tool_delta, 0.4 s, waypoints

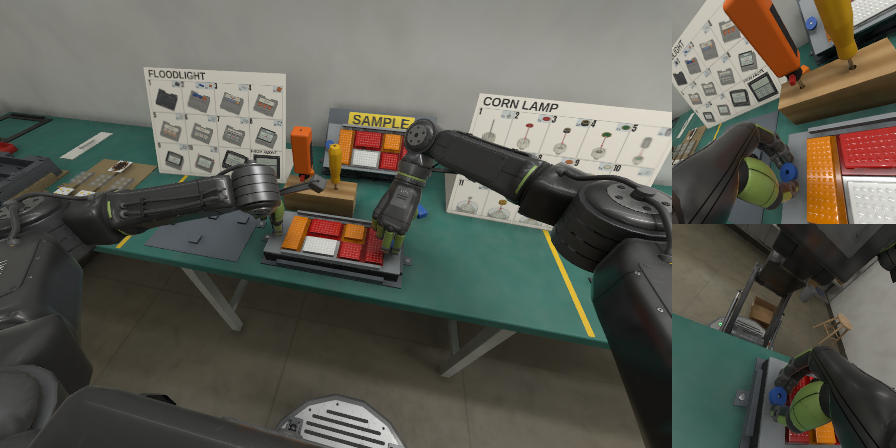R 132 455 350, 0 100 1, -51 1 -86, 20, tips 14 29 125, 24 64 125, 6 63 126, -9 40 66, -21 39 60. L -139 456 404, 0 100 -2, 29 -1 -96, 21, tips 15 -28 125, 24 -64 125, 7 -63 126, -10 -41 66, -21 -39 60. Base. Head 12 48. Camera 512, 0 75 67, 100 0 0

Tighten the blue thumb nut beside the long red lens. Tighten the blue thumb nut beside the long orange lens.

R502501500500501594482t504525491i499490497m500491495r499500497l500500497 L499500501500500594482t501479493i498509497m499509496r500500497l500500498 B500500500
